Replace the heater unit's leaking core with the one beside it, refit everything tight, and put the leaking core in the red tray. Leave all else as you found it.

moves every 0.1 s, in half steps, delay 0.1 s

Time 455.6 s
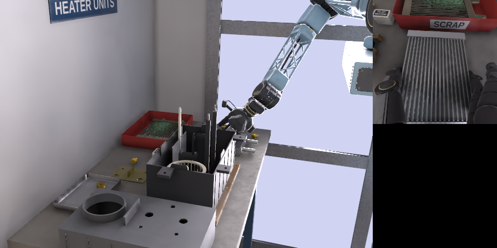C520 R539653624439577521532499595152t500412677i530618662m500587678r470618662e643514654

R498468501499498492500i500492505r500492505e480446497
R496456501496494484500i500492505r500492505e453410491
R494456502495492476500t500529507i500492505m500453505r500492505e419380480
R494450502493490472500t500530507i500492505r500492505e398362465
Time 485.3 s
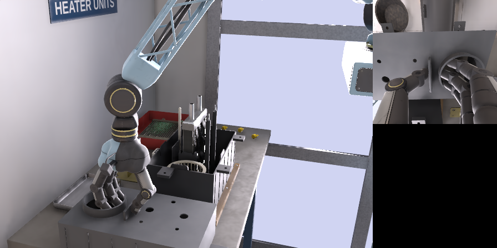C520 R469627464499600500407500537022t500476675i530535677m500521677r470533677e544470475

R501386502e537430501
R501380502e540428503
R503380503501498497500e540428510
R507380512501492497500
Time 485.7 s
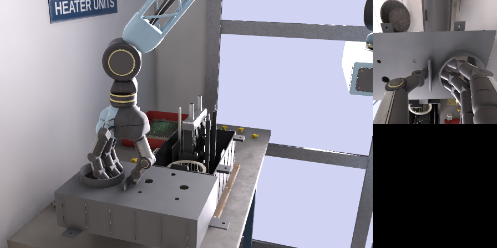C520 R468606464499600499407499537022t500476675i530535677m500521677r470533677e551456476

R515384526501484497500
R523396542501474497500
R530410553501468497500
R534428558499464498500
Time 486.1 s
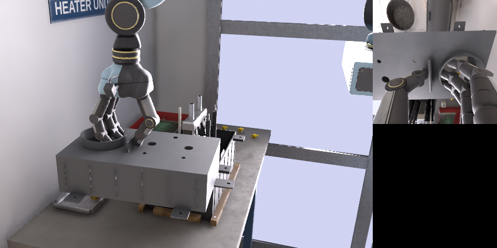C520 R471583468499600500404499527022t500476675i530535677m500521677r470533677e560440482

R536440559499462498500
R536448559501460497500
R534452560501462497500
R534454560501462497500
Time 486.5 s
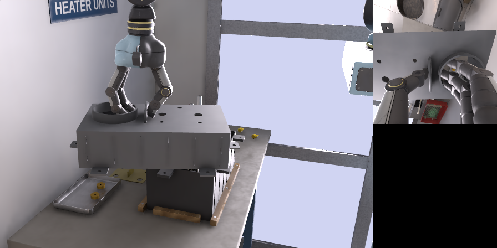C520 R478571480499600499400499501022t500476675i530535677m500521677r470533677e567427493

R534452560501462497500
R536450559501462497500
R536452559501462497500
R534452560501462497500
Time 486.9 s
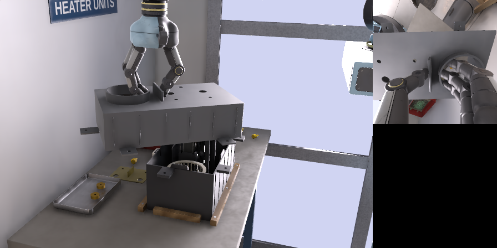C520 R485562491499600499403499474022t500476675i530535677m500521677r470533677e574418504

R534452560501462497500
R534452558501462497500
R536452559501462497500
R536452559501464497500
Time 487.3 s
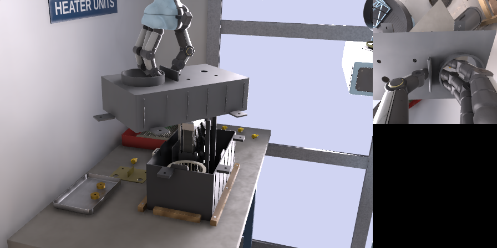C520 R492553503499600499414499449022t500476675i530535677m500521677r470533677e582410514

R536452559501464497500
R534452560501462497500
R534454560501462497500
R534458560501462497500
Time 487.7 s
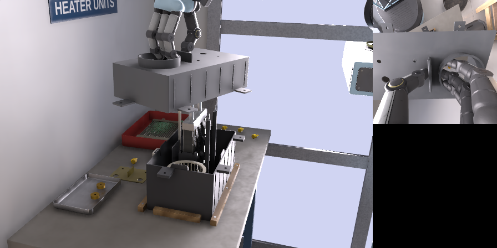C520 R499544515499600499431499428022t500476675i530535677m500521677r470533677e591404522

R536468559501462497500e540482521
R535496557501464497500
R531526550502466499500
R521564537502476499500
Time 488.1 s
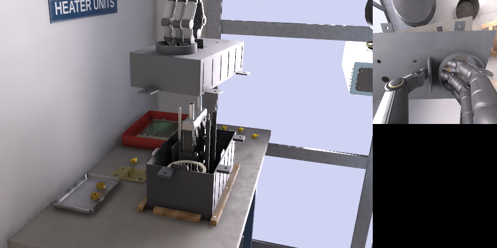C520 R507538526500600498452499412022t500476675i530535677m500521677r470533677e599401527

R509584518500488500500
R504576505
R500548500502500499500
R502518499
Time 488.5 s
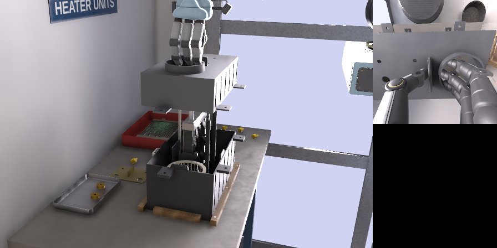C520 R509553531500600498463498407022t500476675i530535677m500521677r470533677e593404530

hold
R500498500
hold
hold
R506506498t500531486r500482495
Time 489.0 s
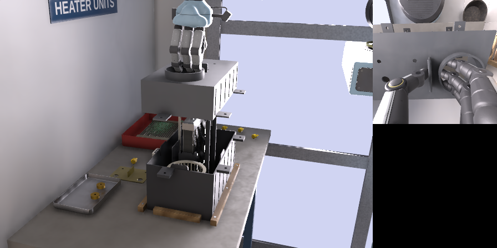C520 R509556531500600498462499407022t500476675i530535677m500521677r470533677e590405530

R509522494
R512544491503498501500
R510560492
R507570495
